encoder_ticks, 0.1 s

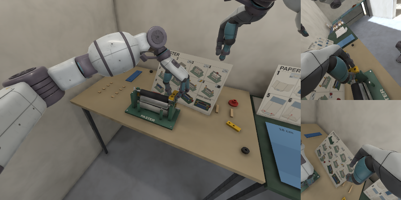R joints 123 49 -69 106 68 -90 53, 776 -203 1166, -1 0 -100, 100 -1 -1, 15, tips 21 33 153, 23 83 155, 9 54 93. L joints 108 29 -71 90 108 -78 -50, 713 -36 987, -1 0 -100, 30 96 -1, 18, tips 21 -37 153, 34 -74 155, 10 -78 154. Torso joints 397. Base. Head 8 41. Camera 233 10 1355, 75 11 -66, 14 -99 0
3443,2610,1261,3255,2816,1024,2651,15,21,33,153,23,83,155,9,54,93,3282,2383,1235,3069,3276,1162,1485,18,21,-37,153,34,-74,155,10,-78,154,397,0,0,2048,2139,2515

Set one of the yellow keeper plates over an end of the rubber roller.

3444,2611,1261,3255,2817,1024,2650,15,21,33,153,23,82,154,9,55,93,3279,2378,1232,3064,3275,1160,1476,3,25,-63,145,32,-61,150,9,-66,149,396,0,0,2048,2139,2515
